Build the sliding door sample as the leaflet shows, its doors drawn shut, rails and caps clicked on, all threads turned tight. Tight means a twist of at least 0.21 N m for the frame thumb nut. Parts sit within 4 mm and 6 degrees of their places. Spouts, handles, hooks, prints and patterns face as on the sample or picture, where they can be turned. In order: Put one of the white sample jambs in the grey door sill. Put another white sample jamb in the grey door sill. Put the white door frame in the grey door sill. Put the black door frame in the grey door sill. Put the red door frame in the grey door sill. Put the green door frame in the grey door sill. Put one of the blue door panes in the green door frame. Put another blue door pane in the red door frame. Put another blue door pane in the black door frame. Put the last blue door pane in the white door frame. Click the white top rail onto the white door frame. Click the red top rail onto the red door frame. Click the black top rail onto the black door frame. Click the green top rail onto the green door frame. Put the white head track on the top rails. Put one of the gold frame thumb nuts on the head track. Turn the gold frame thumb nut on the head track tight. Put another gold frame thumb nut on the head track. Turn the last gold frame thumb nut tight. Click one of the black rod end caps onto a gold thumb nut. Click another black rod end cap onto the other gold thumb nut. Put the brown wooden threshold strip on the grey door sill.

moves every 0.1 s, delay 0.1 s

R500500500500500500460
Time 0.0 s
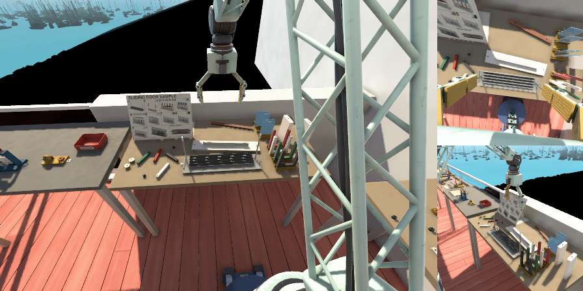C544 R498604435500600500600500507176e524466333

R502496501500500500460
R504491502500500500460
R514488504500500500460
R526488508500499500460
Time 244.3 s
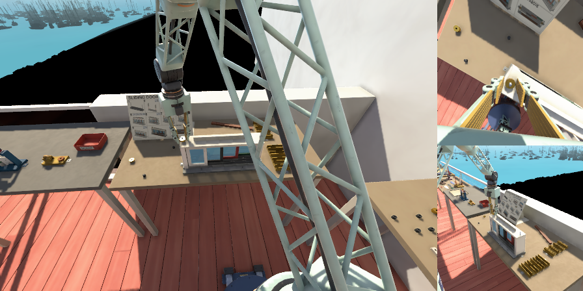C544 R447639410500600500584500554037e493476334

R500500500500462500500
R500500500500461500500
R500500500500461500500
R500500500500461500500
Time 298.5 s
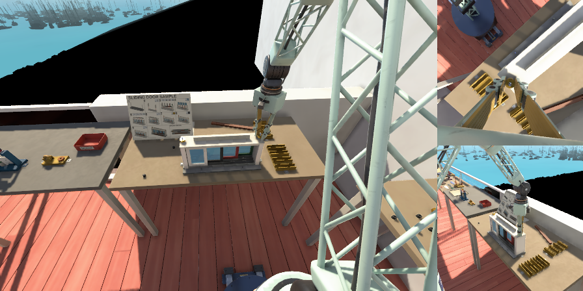C544 R551639418500600500434500575026e549467338

R500500500500539500500
R500500500500539500500
R500500500500539500500
R500500500500539500500
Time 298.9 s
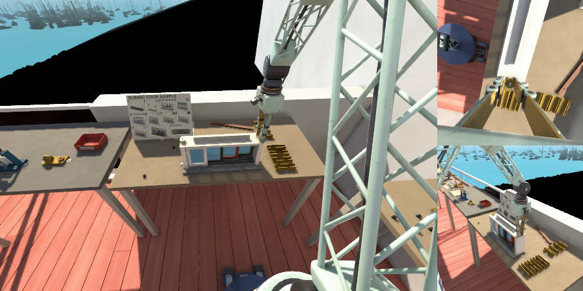C544 R551639418500600500489500599026e549467338

R500500500500539500500
R500500500500538500500
R500500500500538500500
R500500500500539500500
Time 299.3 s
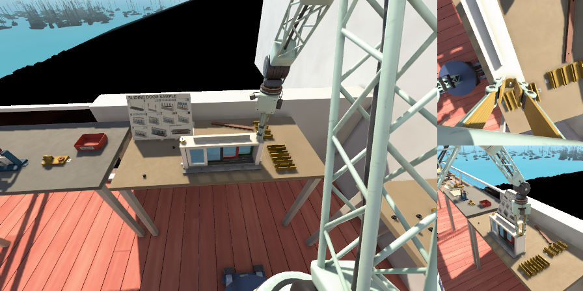C544 R551639418500600500547500588026e549467338

R500500500500539500500
R500500500500539500500
R500500500500539500500
R500500500500538500500
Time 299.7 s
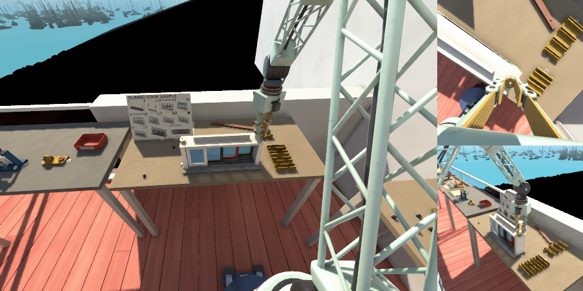C544 R551639418500600500589500546026e549467338

R500500500500538500500
R500500500500539500500
R500500500500539500500
R500500500500539500500
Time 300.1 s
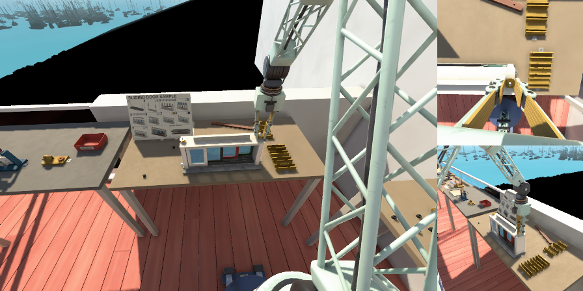C544 R551639418500600500599500487026e549467338

R500500500500539500500
R500500500500539500500
R500500500500539500500
R500500500500538500500
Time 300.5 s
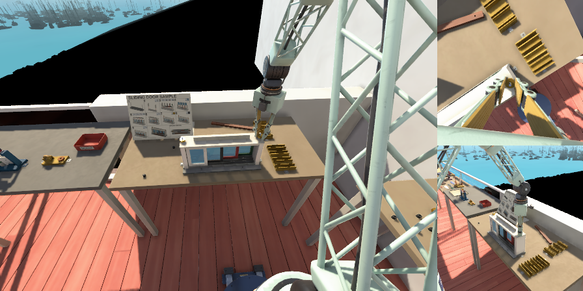C544 R551639418500600500574500433026e549467338

R500500500500538500500
R500500500500539500500
R500500500500539500500
R500500500500539500500
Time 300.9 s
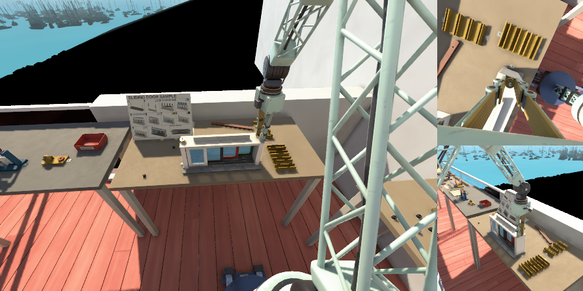C544 R551639418500600500523500403026e549467338

R500500500500539500500
R500500500500539500500
R500500500500539500500
R500500500500538500500
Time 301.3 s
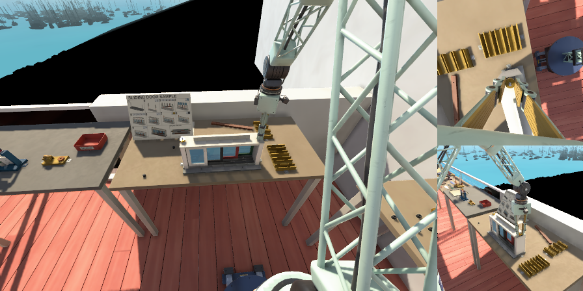C544 R551639418500600500464500407026e549467338

R500500500500538500500
R500500500500539500500
R500500500500539500500
R500500500500539500500
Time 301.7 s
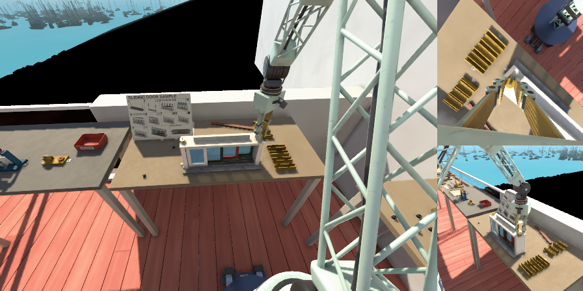C544 R551639418500600500417500444026e549467338

R500500500500530500500
R500500500500514500500
hold
hold
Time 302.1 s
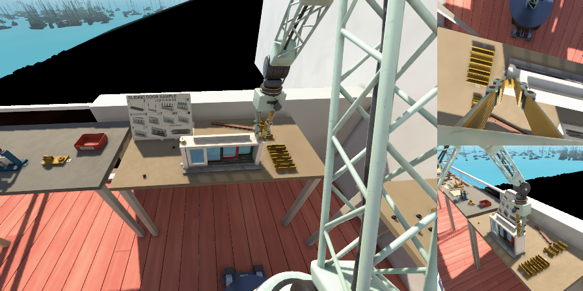C544 R551639418500600500401500483026e549467338

R500500500500499500511
hold
hold
hold
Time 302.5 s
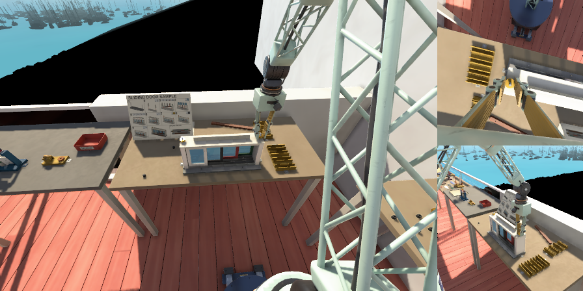C544 R551639418500600500402500482029e549467338

R500500500500498500500
R500500500500484500500
R500500500500468500500
R500500500500462500500
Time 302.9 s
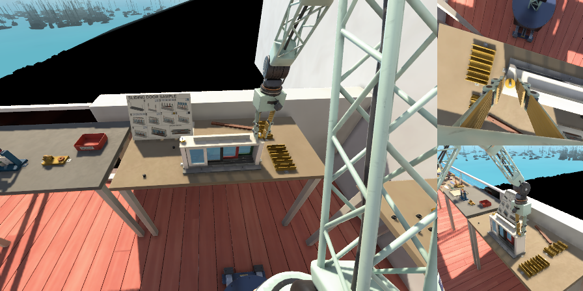C544 R551639418500600500404500472038e549467338

R500500500500461500500
R500500500500461500500
R500500500500461500500
R500500500500461500500
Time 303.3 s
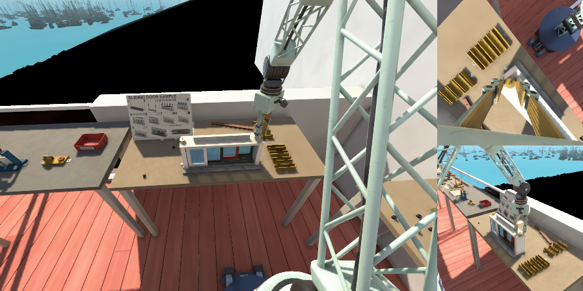C544 R551639418500600500437500423038e549467338

R500500500500461500500
R500500500500462500500
R500500500500462500500
R500500500500461500500
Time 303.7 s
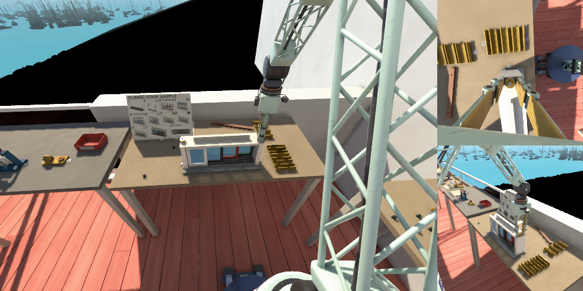C544 R551639418500600500492500400038e549467338

R500500500500461500500
R500500500500461500500
R500500500500462500500
R500500500500462500500
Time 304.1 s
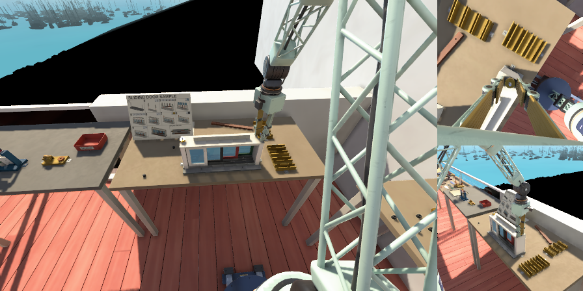C544 R551639418500600500550500413038e549467338

R500500500500461500500
R500500500500461500500
R500500500500461500500
R500500500500461500500
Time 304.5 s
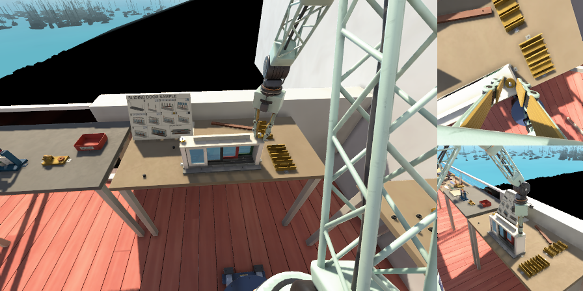C544 R551639418500600500590500457038e549467338

R500500500500462500500
R500500500500462499500
R500500500500461499500
R500500500500461500500
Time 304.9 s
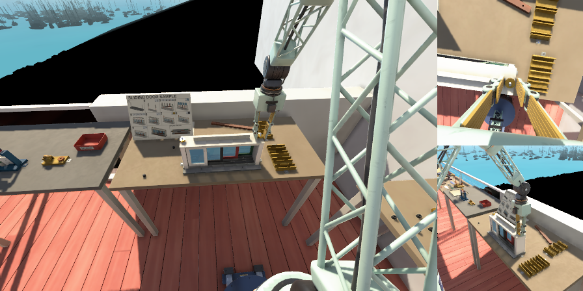C544 R551639418500600500599500516038e549467338

R501500500500461500500
R500500500500462500500
R499500500500462500500
R500500501500461500500
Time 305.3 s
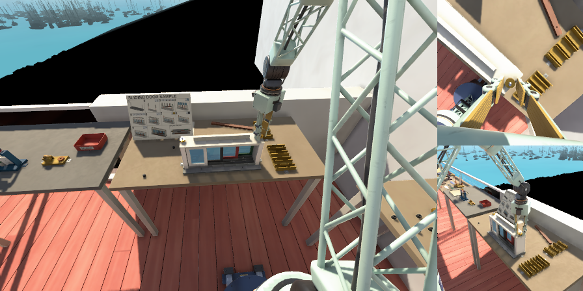C544 R551639418500600500572500569038e549467338

R500500500500461500500
R500500500500462500500
R500499500500461500500
R500500500500461500500
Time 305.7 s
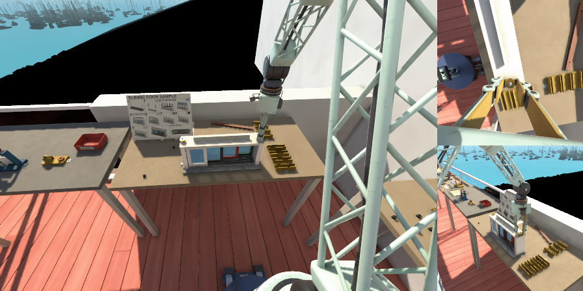C544 R551639418500600500520500598038e549467338

R500500500500462500500
R500500500500462500500
R500500500500461500500
R500500500500461500500
